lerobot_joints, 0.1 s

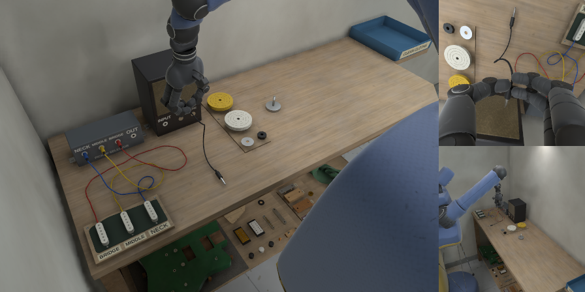R joints 126 -2 -113 103 -59 24 88, 644 222 202, 9 2 -100, -31 95 -1, 0, tips 0 -13 158, 15 8 159, -15 10 161. Torso joints 653. Base. Camera -107 420 821, 65 -26 -71, -37 -93 0
{"j1.pos": 125.8, "j2.pos": -1.9, "j3.pos": -112.7, "j4.pos": 103.1, "j5.pos": -59.1, "j6.pos": 24.4, "j7.pos": 87.7, "grip.pos": 0, "thumb_x.pos": 0.0, "thumb_y.pos": -13.5, "thumb_z.pos": 158.2, "index_x.pos": 15.2, "index_y.pos": 8.3, "index_z.pos": 159.0, "middle_x.pos": -15.2, "middle_y.pos": 10.2, "middle_z.pos": 160.5, "t1.pos": 652.9, "forward.pos": 0.0, "left.pos": 0.0, "turn_left.pos": 0.0}

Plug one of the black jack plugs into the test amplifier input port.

{"j1.pos": 121.1, "j2.pos": -5.5, "j3.pos": -115.1, "j4.pos": 100.7, "j5.pos": -57.0, "j6.pos": 19.4, "j7.pos": 88.7, "grip.pos": 0, "thumb_x.pos": 0.0, "thumb_y.pos": -9.9, "thumb_z.pos": 156.1, "index_x.pos": 15.2, "index_y.pos": 7.7, "index_z.pos": 158.3, "middle_x.pos": -15.2, "middle_y.pos": 5.8, "middle_z.pos": 158.3, "t1.pos": 653.0, "forward.pos": -0.1, "left.pos": -0.1, "turn_left.pos": 0.0}
